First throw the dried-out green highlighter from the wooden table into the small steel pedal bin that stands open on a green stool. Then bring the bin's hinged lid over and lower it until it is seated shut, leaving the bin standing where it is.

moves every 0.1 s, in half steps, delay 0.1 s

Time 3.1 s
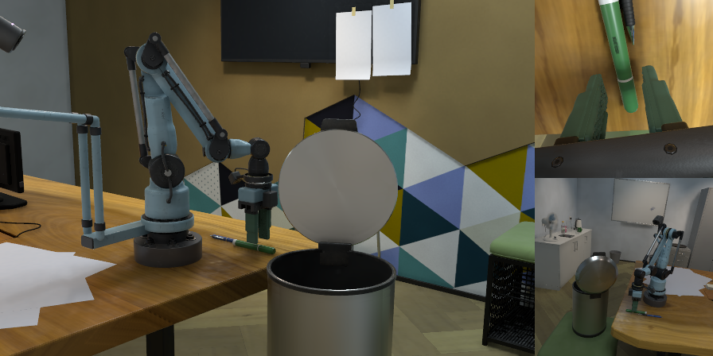C511 R496612612500600500561500580036

R498522500
R500508500
hold
hold
R500500500500500500464
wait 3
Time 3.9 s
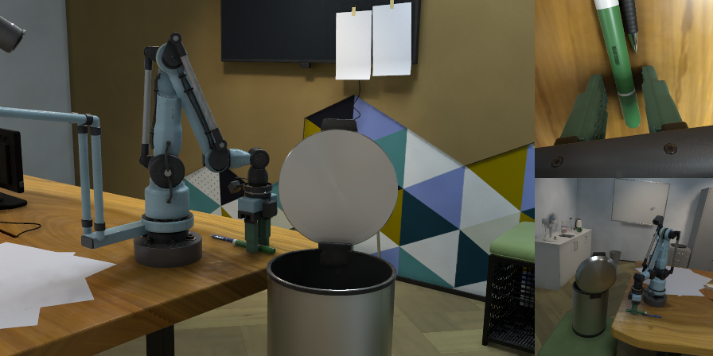C511 R496616612500600500561500580036

hold
hold
hold
hold
R500486500
R502464500
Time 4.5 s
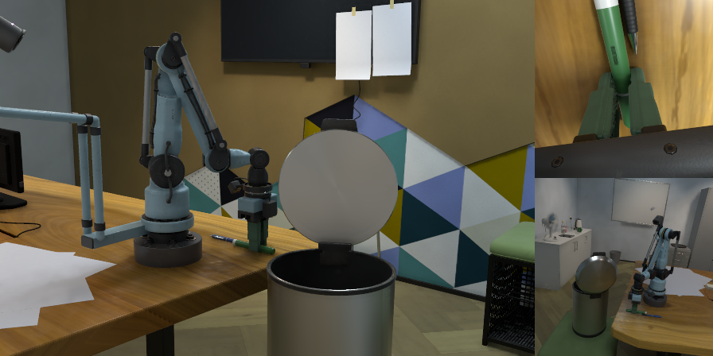C511 R496616612500600500561500579016

R498442498
R496426491
R491420484
R483422462
R470426435500496500500
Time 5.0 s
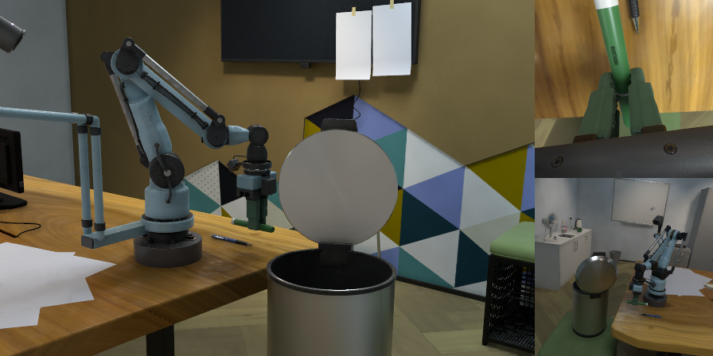C511 R495600610500600500561500580016

R458446411500492500500
R452472399500488498500
R451490395500486498500
R455498394500486498500
R464498391500486498500
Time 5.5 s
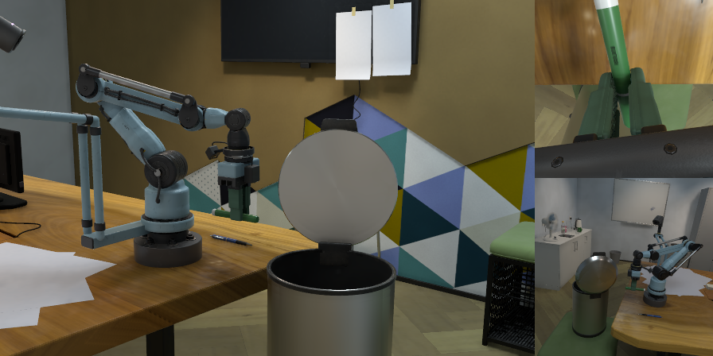C511 R485591588502600502554497584016

R477498386500484498500
R497498385498484498500
R523498390498484498500
R546500399498486498500
R572500412500486498500
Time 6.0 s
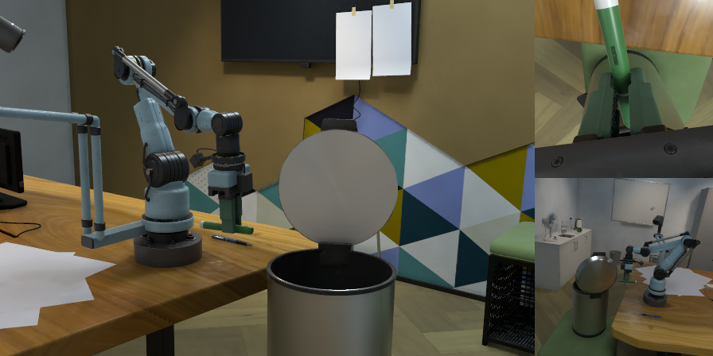C511 R485590560504600504542495591016

R592502424500484498500
R606500435501484496500
R611502442501484496500
R612506444501484494500
R612512446501484496500
